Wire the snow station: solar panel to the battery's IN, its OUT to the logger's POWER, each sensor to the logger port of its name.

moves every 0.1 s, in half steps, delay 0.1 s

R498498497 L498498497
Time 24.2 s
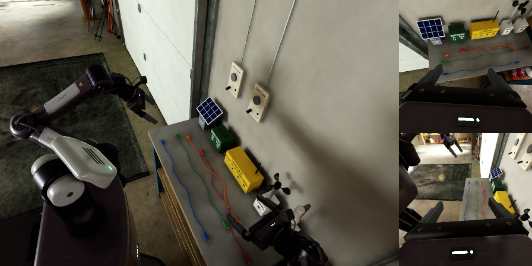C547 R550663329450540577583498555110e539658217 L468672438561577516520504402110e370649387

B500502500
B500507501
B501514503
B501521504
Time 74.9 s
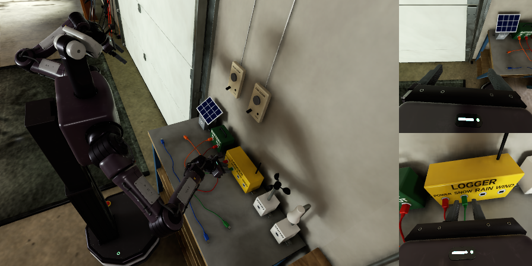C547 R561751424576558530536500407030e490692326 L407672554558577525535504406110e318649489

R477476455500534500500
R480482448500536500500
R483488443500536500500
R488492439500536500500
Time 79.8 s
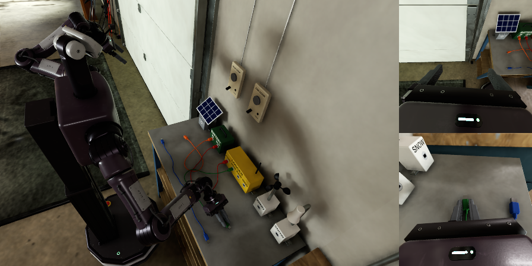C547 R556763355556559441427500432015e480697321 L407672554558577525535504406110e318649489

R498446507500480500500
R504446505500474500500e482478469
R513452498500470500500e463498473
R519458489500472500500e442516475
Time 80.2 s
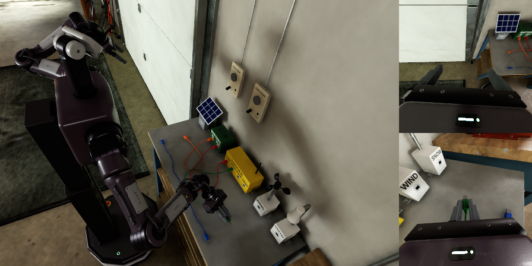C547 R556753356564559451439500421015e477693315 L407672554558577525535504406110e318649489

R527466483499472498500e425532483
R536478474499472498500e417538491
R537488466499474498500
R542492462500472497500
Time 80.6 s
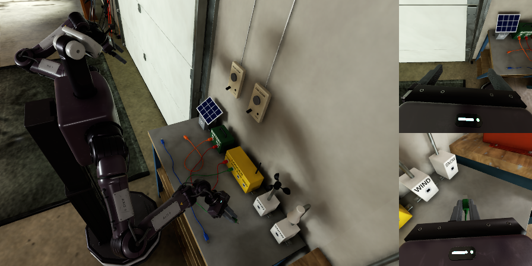C547 R564747351574559467459499409015e457701311 L407672554558577525535504406110e318648489

R547500459502466499500
R548504457500464500500
R548504457500464500500
R549504459502464499500
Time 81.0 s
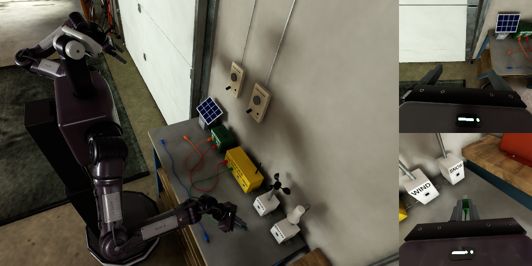C547 R575748342580558487485499401015e449705313 L407672554558577525535504406110e318648489

R548504460502464499500
R549506465500462500500e535480490
R551508468500462500500
R551514478501464502500
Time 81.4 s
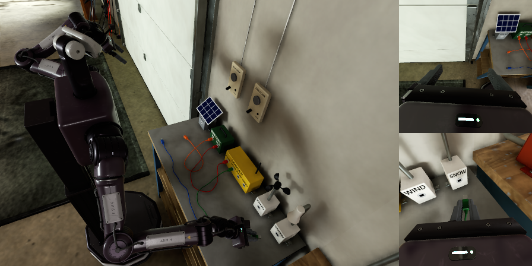C547 R586750334580558511513500401015e456700311 L407672554558577525535504406110e318649489

R549524492500464500500
R546526506500468500500
R539522516500472500500
R534514520500478500500
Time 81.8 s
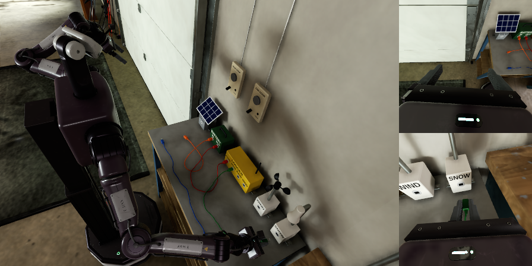C547 R596755335576559528535500406015e468697313 L407672554558577525535504406110e318649489

R531506519500486500500
R521500515500492500500
R506500508
R498498501
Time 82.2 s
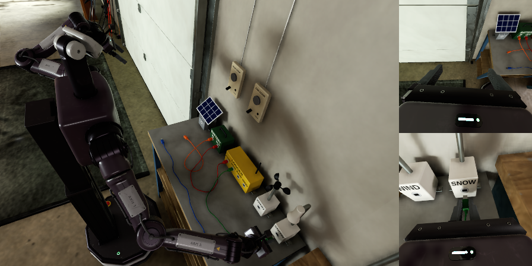C547 R602757338572559536544500410015e478695318 L407672554558577525535504406110e318649489

hold
hold
hold
R505498504499500498500
R512498506
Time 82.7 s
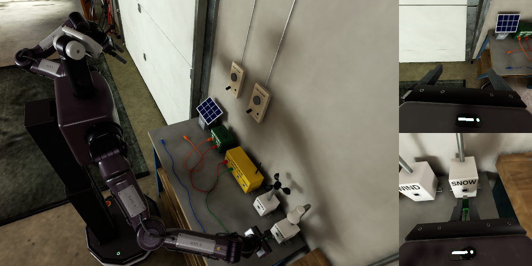C547 R602757338573559536544500410015e479695318 L407672554558577525535504406110e318649489

R515496507
R515498507
R510498507
R508498507
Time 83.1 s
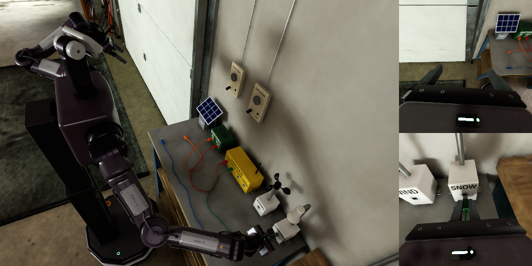C547 R605757340573559535544500410015e483695322 L407672554558577525535504406110e318649489

R508498504
R508498504
hold
hold
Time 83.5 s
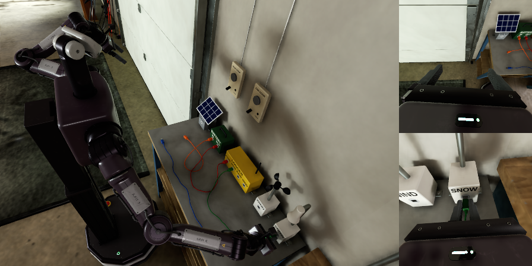C547 R606757341573559535544500410015e484695323 L407672554558577525535504406110e318649489

R503498500
hold
R503498500
R510498503
R518498507
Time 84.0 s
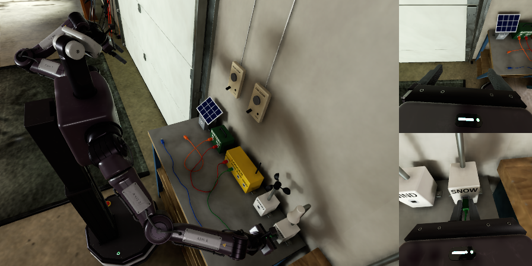C547 R607757341573559536544500410015e485695323 L407672554558577525535504406110e318649489

R521498509
R525498511
R525498511
R528498512
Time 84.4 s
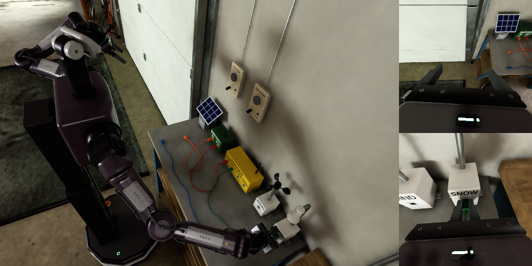C547 R608757342572560535544500410015e487694326 L407672554558577525535504406110e318649489

hold
hold
hold
R512498503
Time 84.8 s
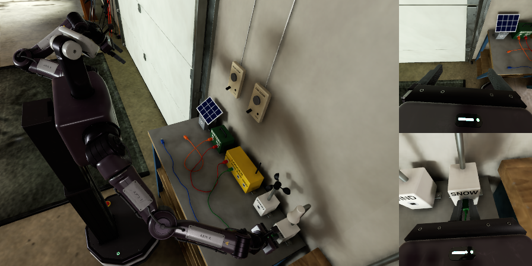C547 R608757342572560535544500410015e489693327 L406672554559577525535504406110e318648489

R498498497501502494515
R496498498
hold
hold
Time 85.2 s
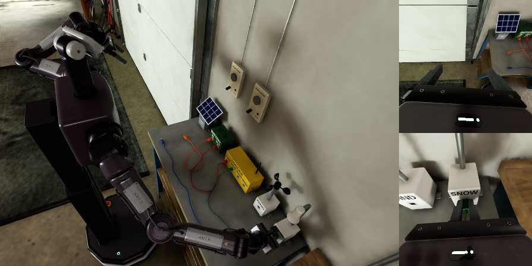C547 R608757342573559535544499410022e486695324 L407672554558578525535504406110e318649489

R497496500502500499500
hold
R493496498
R481482491500504500500e474508482
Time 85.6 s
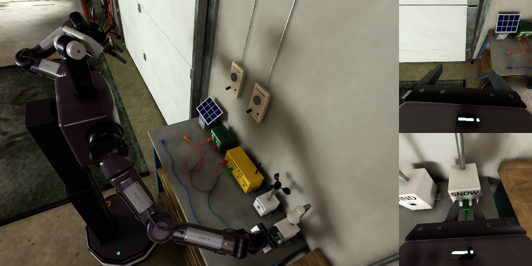C547 R608757342573558536544500410030e485695323 L407672554558577525535504406110e318649489

R467466482500510500500
R456460480500520500500
R451460484500528500506
R447466489500532500500
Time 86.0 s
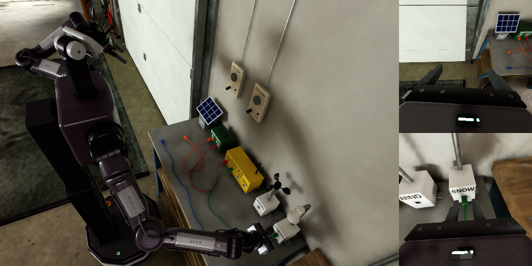C547 R602751338576559529536500407030e475696316 L407672554558577525535504406110e318649489

R444474494500534500500e433514479
R440482499501536502500
R438488503501536502500
R437496509500536500500
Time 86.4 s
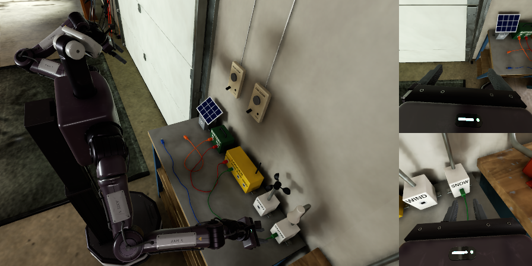C547 R588745336580559506507500400036e457699310 L407672554558577525535504406110e318648489

R435500510500536500500
R437504511500536500500
R438506513500536500500
R438506513500536500500
